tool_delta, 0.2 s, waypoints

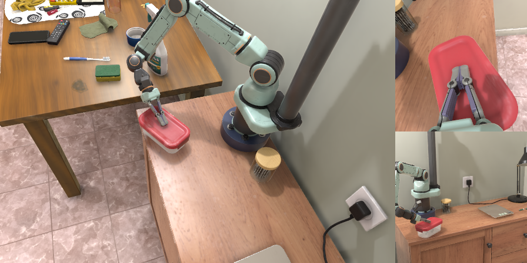R -45 725 591, 49 51 -71, -82 -2 -57, 0. Camera 803, 7 79 61, 100 -9 0

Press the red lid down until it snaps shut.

R517500490500500500543
